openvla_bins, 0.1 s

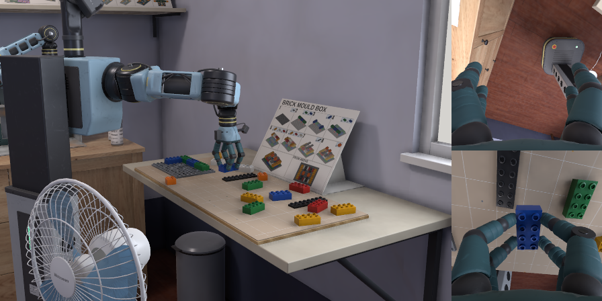R 9 47 1767, 2 98 20, 65 14 -75, 25, tips 19 -18 130, 19 23 131, -19 22 131, -19 -19 131. L -694 -241 2080, 0 98 22, 83 12 -54, 112, tips 19 66 131, 19 -66 131, -19 -66 131, -19 66 131. Base. Camera 510, -1 -98 -22

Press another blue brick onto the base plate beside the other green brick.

112 124 145 128 132 129 23 128 127 129 128 128 128 128 128 128 128 128 128 128 128 128 128 128 128 255 128 128 128 128 128 128 128 128 128 128 128 128 128 128 128
